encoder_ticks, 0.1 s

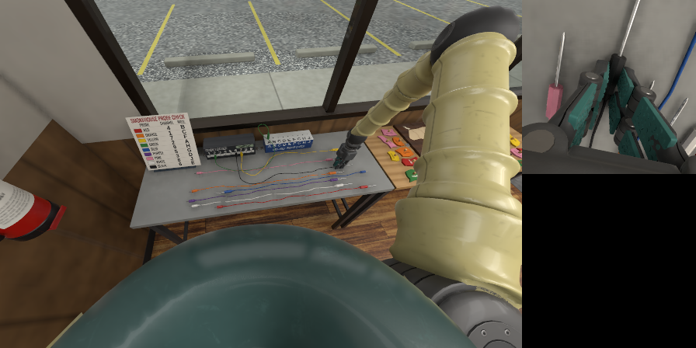R joints 114 29 -5 91 -18 -21 76, 698 -525 18, 0 1 -100, -100 -4 0, 13. Torso joints 810. Base. Head -6 55. Camera 121 -7 827, 57 -6 -82, -10 -99 0
3340,2379,1993,3081,1841,1811,2915,13,810,0,0,2048,1983,2677

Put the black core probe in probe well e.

3367,2405,2003,3100,1841,1810,2897,0,810,0,0,2048,1981,2676
